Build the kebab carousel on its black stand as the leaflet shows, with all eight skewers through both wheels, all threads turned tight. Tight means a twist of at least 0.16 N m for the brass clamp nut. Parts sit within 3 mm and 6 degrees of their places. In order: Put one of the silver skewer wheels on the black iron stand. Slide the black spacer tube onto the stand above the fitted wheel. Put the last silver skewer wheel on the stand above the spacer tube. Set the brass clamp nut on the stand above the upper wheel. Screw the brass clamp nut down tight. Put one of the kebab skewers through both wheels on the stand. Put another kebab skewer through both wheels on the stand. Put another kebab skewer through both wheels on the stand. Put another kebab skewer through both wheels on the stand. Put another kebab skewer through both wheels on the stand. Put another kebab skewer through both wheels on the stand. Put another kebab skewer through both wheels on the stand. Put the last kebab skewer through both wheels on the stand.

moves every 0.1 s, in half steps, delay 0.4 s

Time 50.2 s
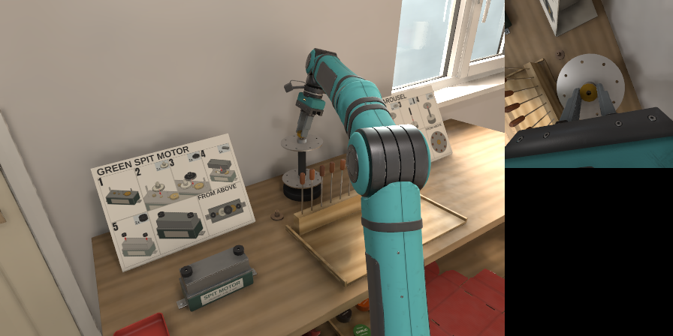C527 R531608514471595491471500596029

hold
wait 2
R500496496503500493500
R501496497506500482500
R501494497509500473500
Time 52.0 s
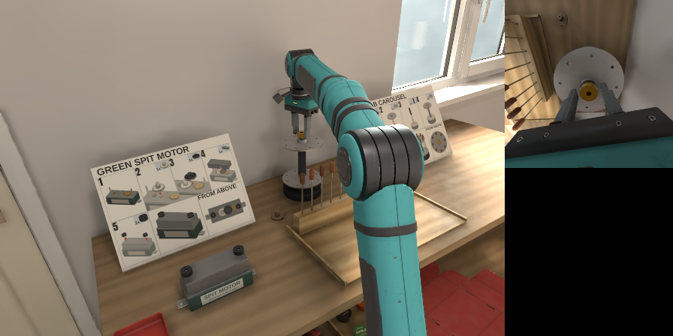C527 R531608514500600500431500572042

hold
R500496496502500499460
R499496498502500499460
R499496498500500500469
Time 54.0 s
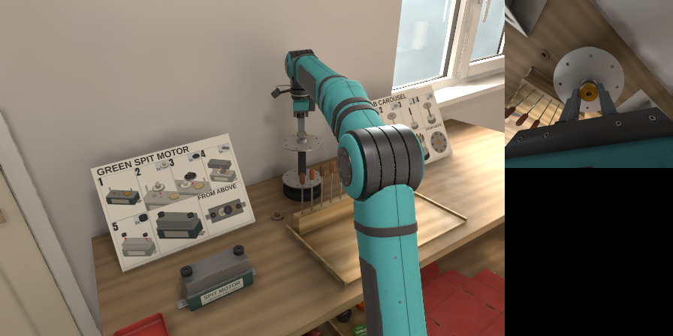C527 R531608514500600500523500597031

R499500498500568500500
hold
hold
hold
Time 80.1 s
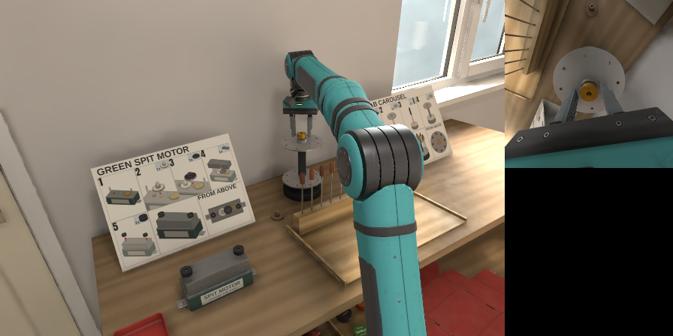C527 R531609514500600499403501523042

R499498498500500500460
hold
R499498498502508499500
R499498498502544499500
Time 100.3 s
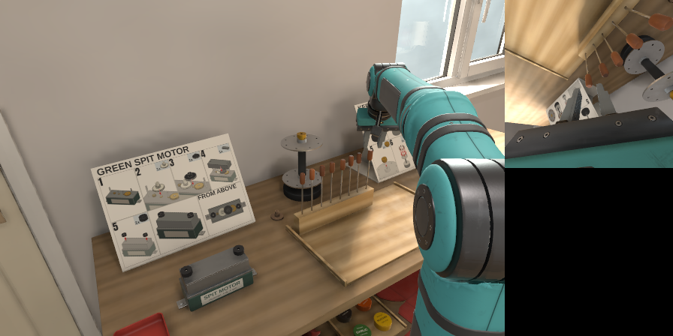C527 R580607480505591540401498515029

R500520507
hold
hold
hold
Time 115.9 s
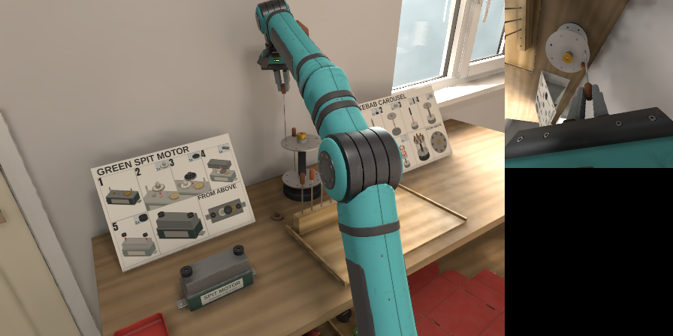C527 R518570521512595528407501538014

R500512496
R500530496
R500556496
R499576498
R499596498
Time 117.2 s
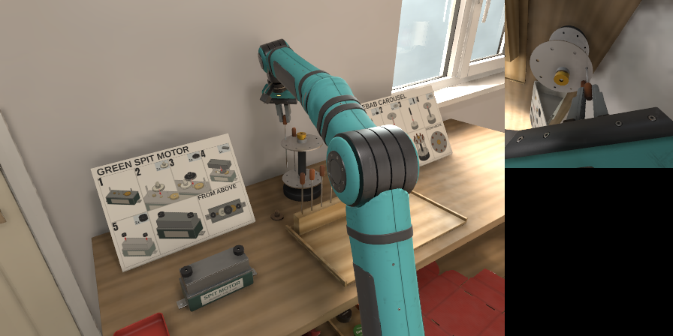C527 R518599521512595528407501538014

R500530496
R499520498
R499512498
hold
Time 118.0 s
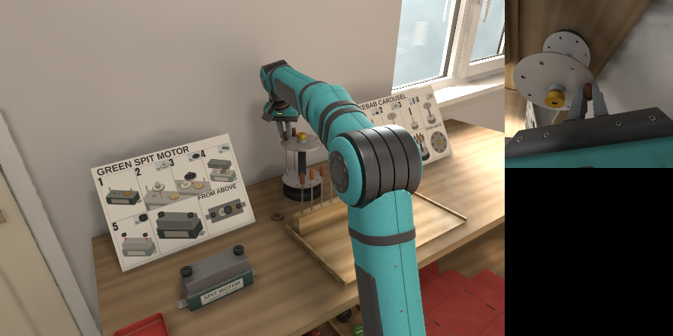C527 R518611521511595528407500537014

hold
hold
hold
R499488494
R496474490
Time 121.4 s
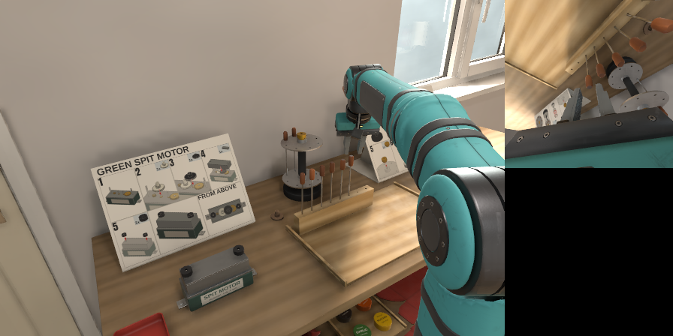C527 R563609474502594534400500507027

R499510503
R500504500
hold
R499498498500498500473
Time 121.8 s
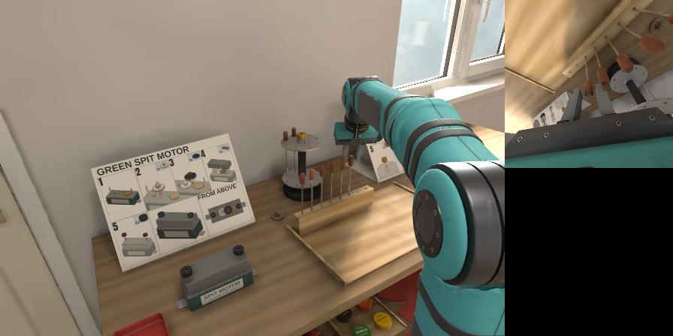C527 R564616477502594533400500507027

hold
hold
hold
hold
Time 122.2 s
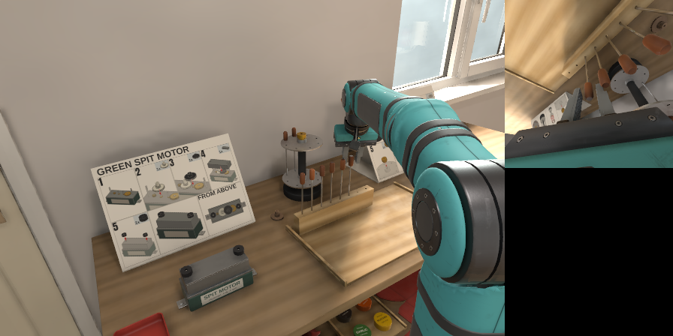C527 R564617477502594533400500507027

hold
R501482497
R501462497
R501430497
R500404500
R500382500
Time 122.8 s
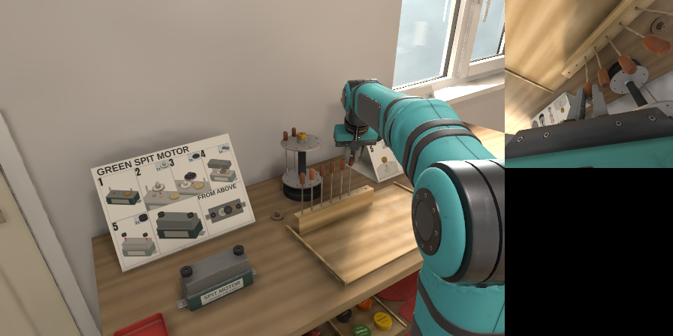C527 R564617477502594533400500506014

R499370503
R497364507
R492364517500502500500
R482370535500504500500
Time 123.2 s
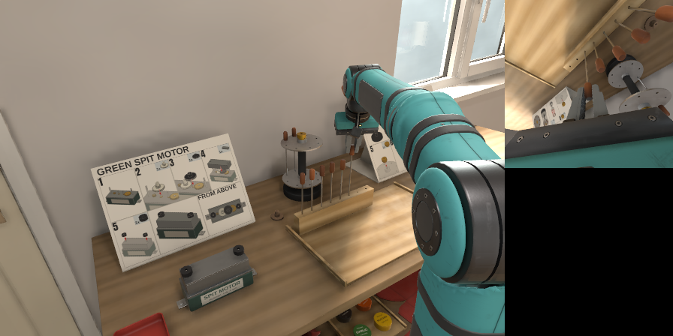C527 R564606477502594533400500506014

R471382556500506500500
R458404580502506499500
R450426597502508499500
R443446609502508499500
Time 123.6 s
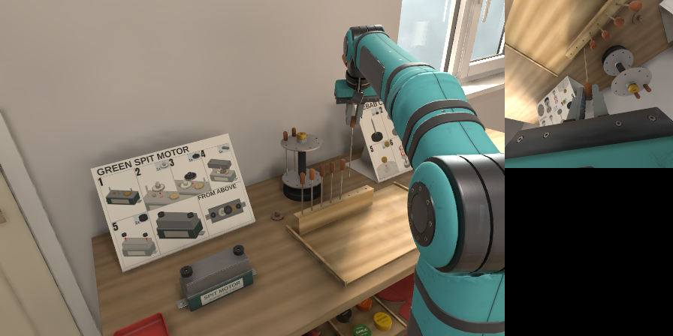C527 R563584479502594533400500507014

R437460615502508499500
R436468617502508499500
R436472617502510499500
R438474616502510499500
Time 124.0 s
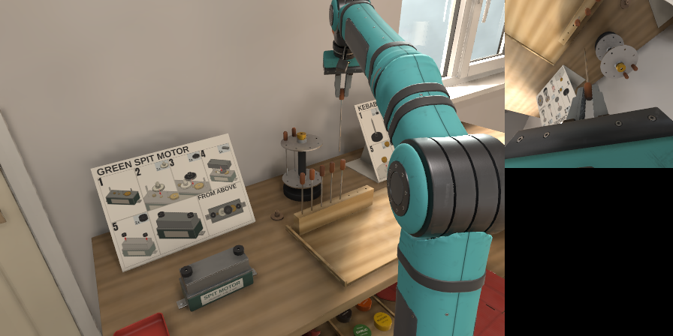C527 R556568492504594533401500511014

R441480610502510499500
R449494593
R462510568502504499500
R478518540
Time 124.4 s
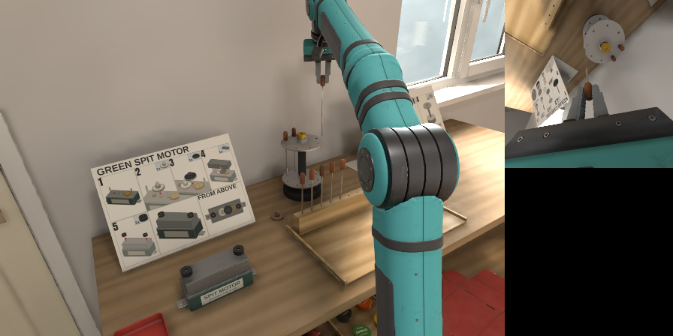C527 R546563512506594534401501516014

R487518517
R493512504
R497510499
R499504498500502500500
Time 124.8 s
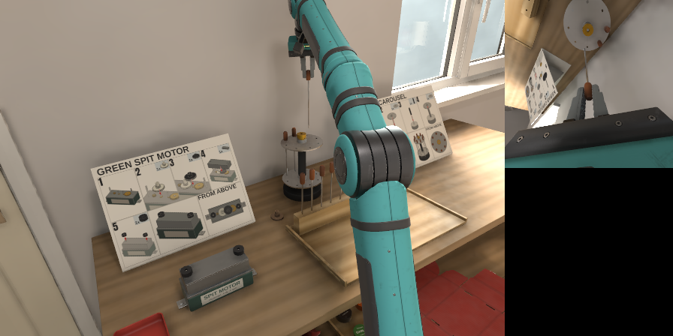C527 R538562527508594534402501519014

hold
hold
hold
R498508497501500502500
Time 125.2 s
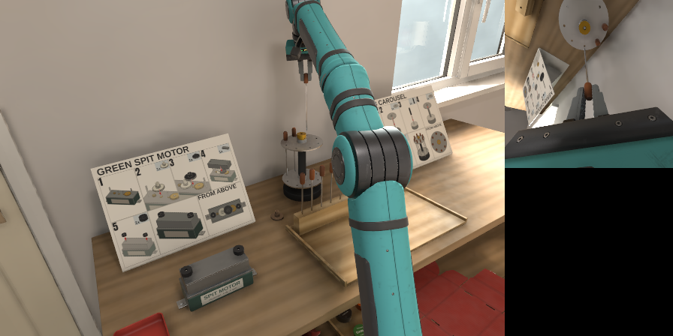C527 R537565528508594534402501520014

R498520497
R500526496
R500526496
R500518496
R498512497
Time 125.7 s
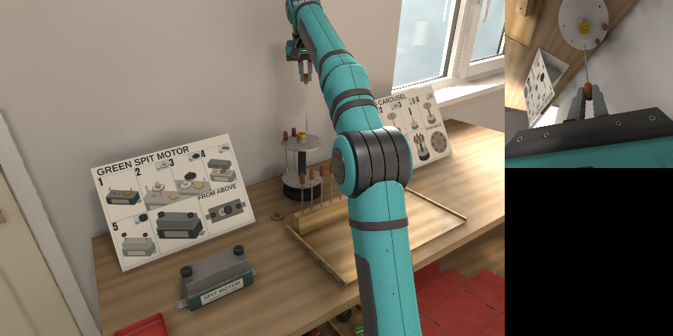C527 R537565529508594534402501520014

hold
R499500498
R499498498
hold
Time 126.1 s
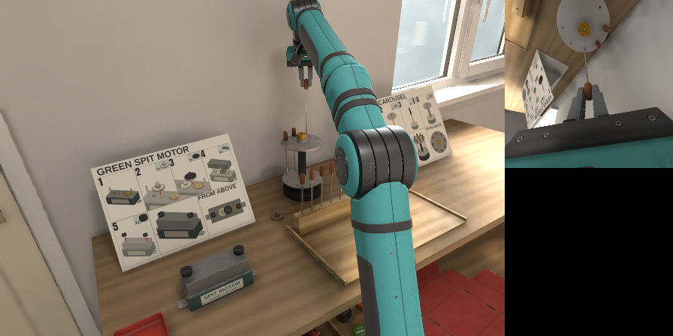C527 R538570528508594534402500520014

hold
R498510497
R498528497
R500556496
R500578496
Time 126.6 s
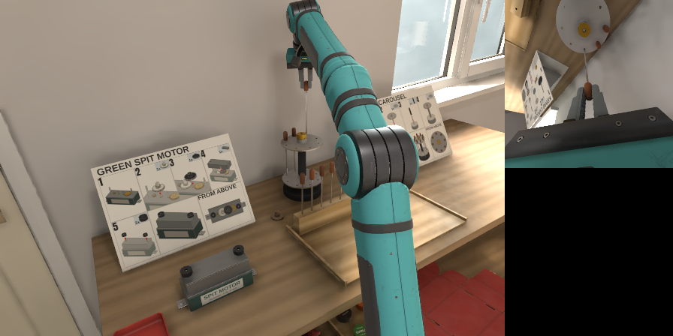C527 R537571529508594534402501520014

R500596496
R498606497
R498606497500498500500
R500596496
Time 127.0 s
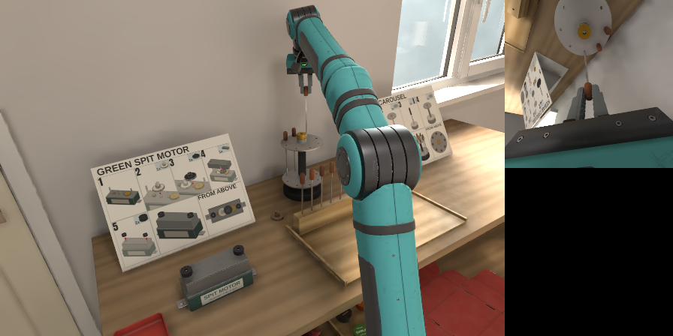C527 R537577529508594534402501520014

R501578497
R501562497
R498548497
R498542497
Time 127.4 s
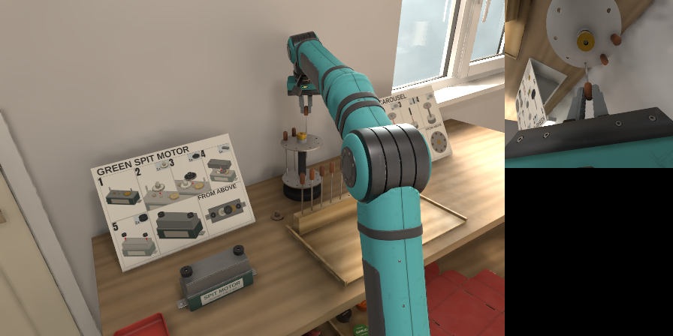C527 R537595528508594534402501520014

R498536497
R499530498
R499520498
hold
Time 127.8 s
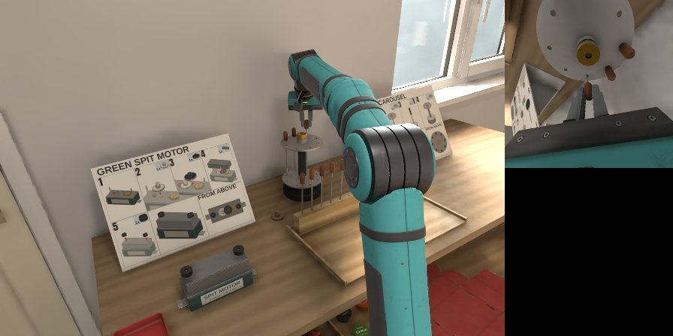C527 R537606528507594534402501520014

R500502496
R500498496
hold
R499498498
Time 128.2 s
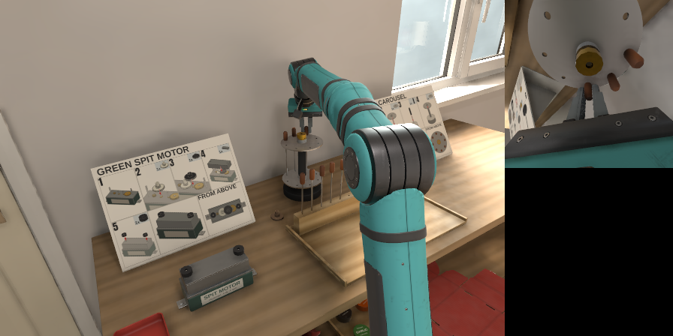C527 R537611529507594534402501520014

hold
hold
hold
R499496498502500499513
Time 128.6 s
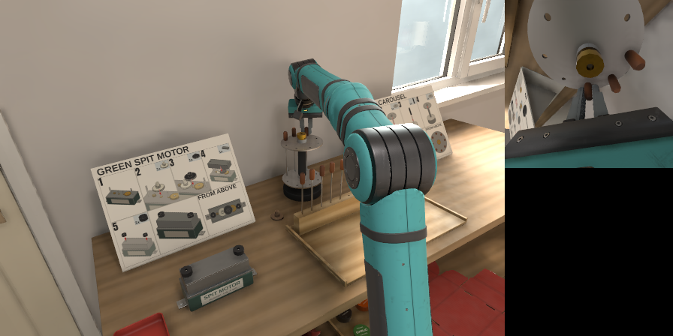C527 R537611528507594534402501520014

hold
hold
hold
R500496496
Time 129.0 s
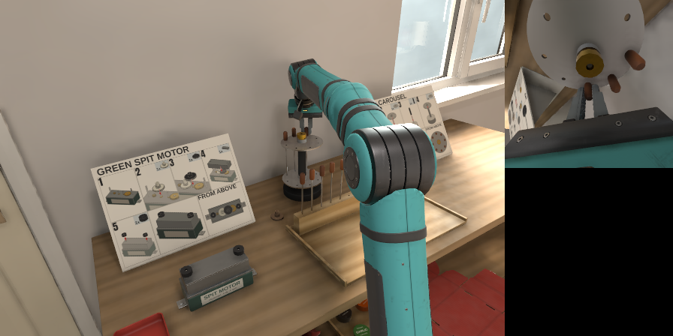C527 R537611528507594534402501520014

R498482489
R497464480
R501444457500498500500
R509436431498496501500
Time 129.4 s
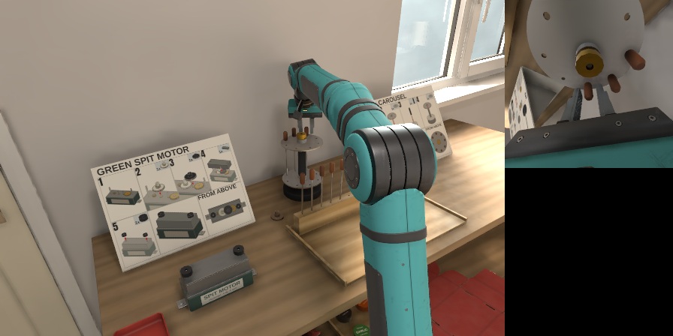C527 R537611528508593535402501520027

R522448399498492501500
R533464378497490502497
R540484364497488502500
R543490360497488502500
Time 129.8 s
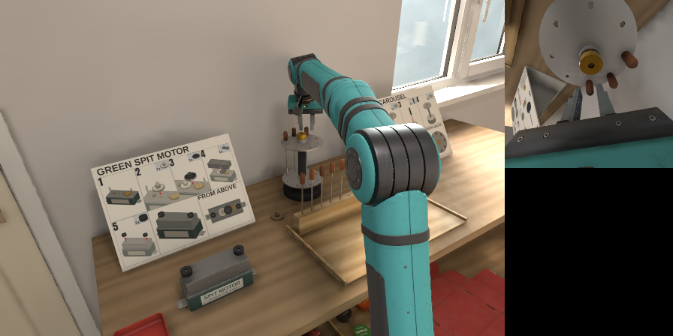C527 R537606525508594535402501519027

R546494358497488502500
R546494358497488502500
R544496359497488502500
R543500365497488502500
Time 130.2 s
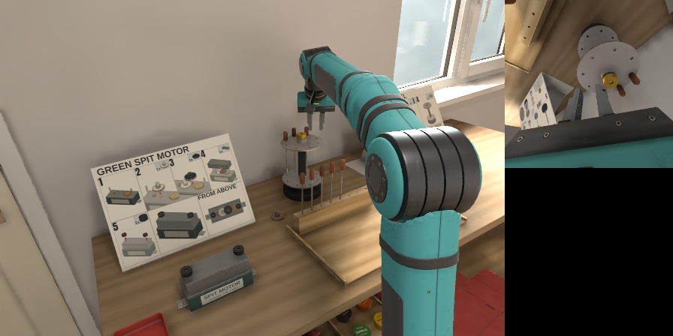C527 R543600505504594534401500513024

R537514385496490500500
R532528412496492500500
R519532448
R510528475
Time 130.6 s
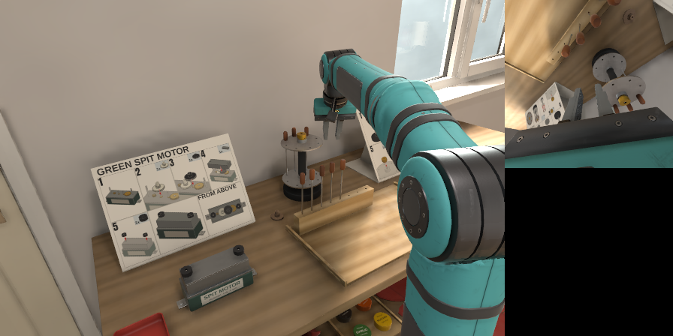C527 R551600482501595533400499506024

R504516491500498500500
R501508497
hold
R499500498
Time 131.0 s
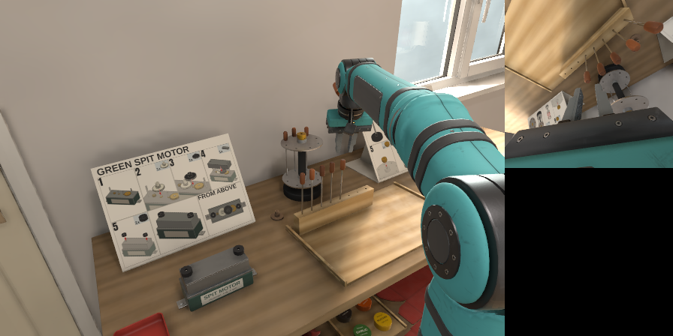C527 R556604468499595531400498502024

hold
hold
hold
R499508503
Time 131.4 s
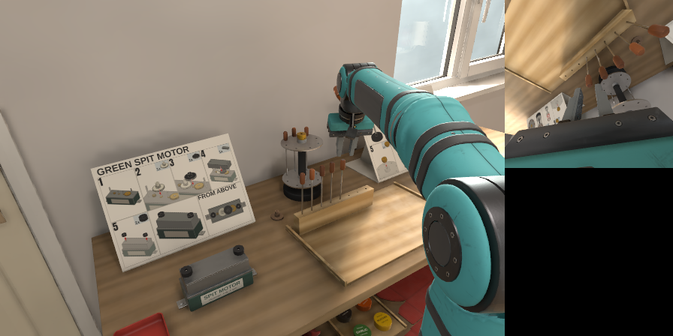C527 R556606468499595531400498501024

R500522507
R498540513
R500550514
R498546513
R499536510
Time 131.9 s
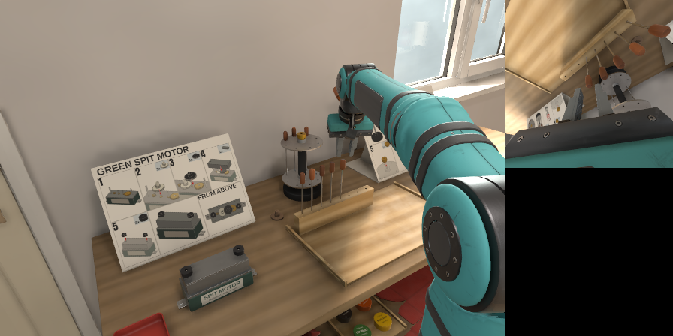C527 R556607468499595531400498501024

R499520506
hold
R499502498
hold
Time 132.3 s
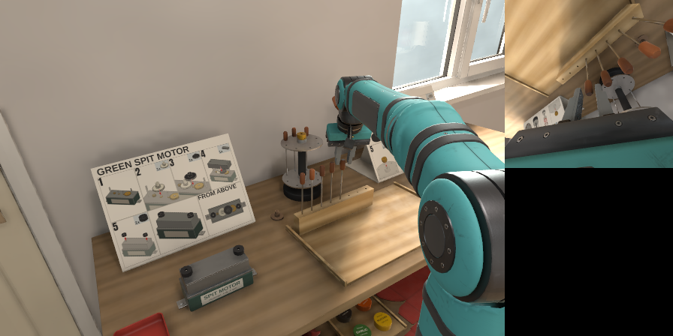C527 R556615471499595531400498501024

R501498497500500500476
hold
hold
hold
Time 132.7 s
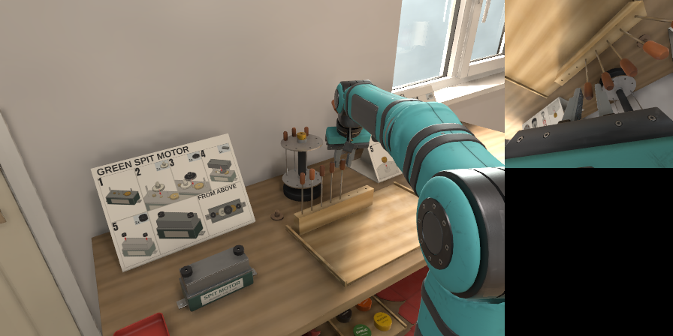C527 R556617472499595531400498501024

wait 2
R499482498
R501462497
R501430497
R501404497
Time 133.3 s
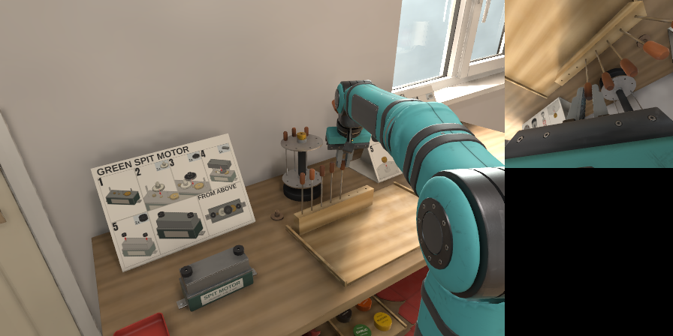C527 R556617472498595531400498501014

R501382497
R500370500
R491364508
R479368520500498500500
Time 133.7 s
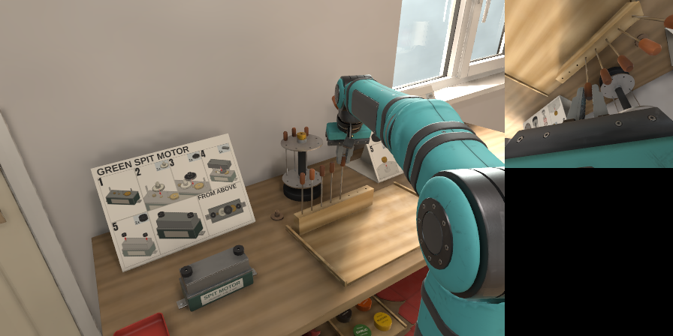C527 R556612472499595531400498501014

R459380540500494500500
R442398558500490500500
R425416573500488500500
R414430582500488500500
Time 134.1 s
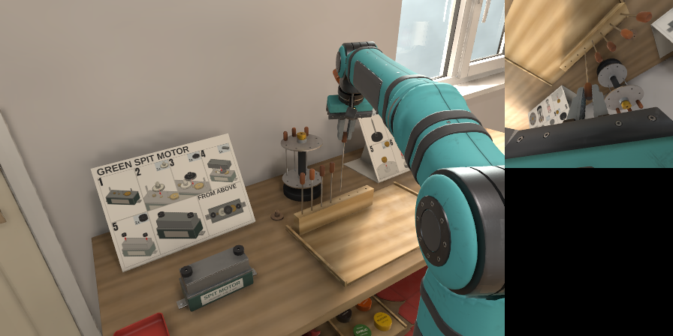C527 R556592472499595531400498501014

R410436587500488500500
R408440588502486499500
R408442588502486499500
R410444587502486499500
